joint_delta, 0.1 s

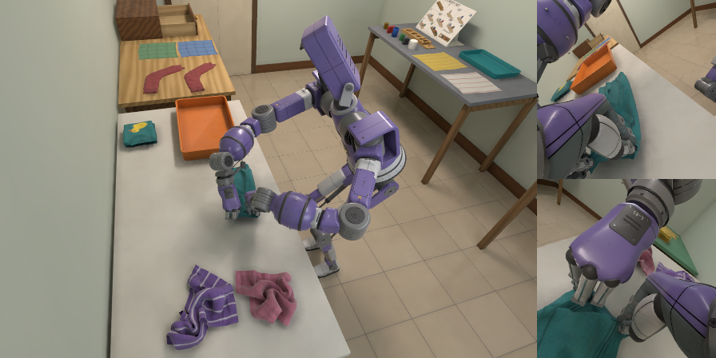R joints 111 -8 -82 40 103 -64 -53, 576 167 47, 0 -3 -100, -5 100 -3, 0, tips 14 38 124, 21 48 125, 7 50 126, -13 47 122. L joints 98 58 -73 100 107 -64 -54, 486 171 47, 0 -2 -100, -5 100 -2, 0, tips 14 -38 125, 22 -49 125, 3 -49 124, -13 -47 122. Torso joints 341. Base. Camera 714 931 1034, -23 -66 -71, -96 28 5

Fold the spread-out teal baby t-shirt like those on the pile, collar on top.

R500531508544504505510500t506533484i498480490m499489494r500500500 L516491496511484488533500t505465482i497520489m501509495r500500500 T502
